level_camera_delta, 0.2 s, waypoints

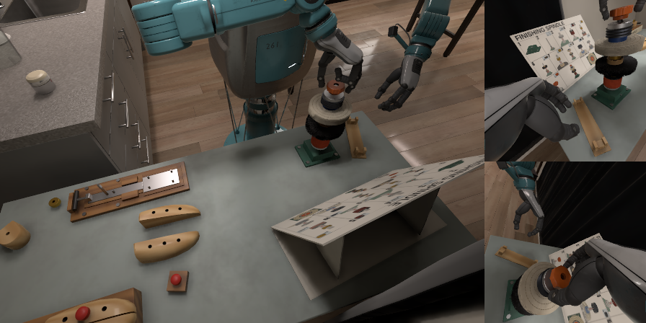R 209 397 526, -1 100 0, 92 1 -40, 32, tips 15 14 125, 15 78 125, 6 44 73. L 400 530 618, -46 89 0, 0 0 100, 33, tips 15 -23 124, 23 -71 125, 7 -71 125. Base. Camera 661, -4 80 60, 100 5 0

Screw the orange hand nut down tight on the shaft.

R501499499501449499500t500499500i500500500m500500500 L500500500500500500501t501499500i500500500m500499500 B500500500
